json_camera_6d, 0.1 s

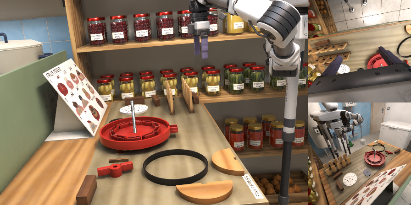R 179 -187 1163, 8 96 27, 9 26 -96, 110. Base. Camera 432, -8 -96 -27
{"arm": {"position": [0.179, -0.187, 1.163], "rotation": [0.993, -0.098, 0.064, 0.088, 0.264, -0.961], "gripper": 0.110}, "base": [0.000, 0.000, 0.000]}

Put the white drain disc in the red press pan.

{"arm": {"position": [0.178, -0.186, 1.162], "rotation": [0.993, -0.100, 0.063, 0.088, 0.265, -0.960], "gripper": 0.110}, "base": [0.017, 0.021, -0.012]}
